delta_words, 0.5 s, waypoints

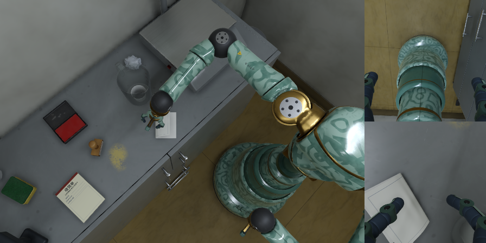R -108 929 286, -29 95 -11, -90 -23 38, 39, tips 0 -25 96, 0 25 97. L 231 989 -32, 0 100 0, -69 0 72, 83, tips 0 50 96, 0 -49 97. Camera 1015, 0 95 30, 100 0 0

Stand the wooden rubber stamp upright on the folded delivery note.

R left 79 up 19 near 26 tipnear 19 cw 23 tipleft 15 open 1t500500501i500500500 L tipaway 0
